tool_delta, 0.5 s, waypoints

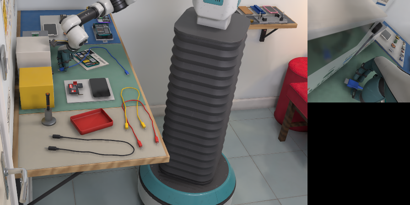R -338 1005 1750, -5 100 -4, -53 1 85, 20, tips 15 30 125, 24 64 125, 7 66 125, -10 40 66, -21 40 59. Base. Camera 1020, 5 56 83, 100 -8 0

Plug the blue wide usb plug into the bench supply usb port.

R500499502501500500480t500503499i500496500m500493500r500500500l500500500 B500500500
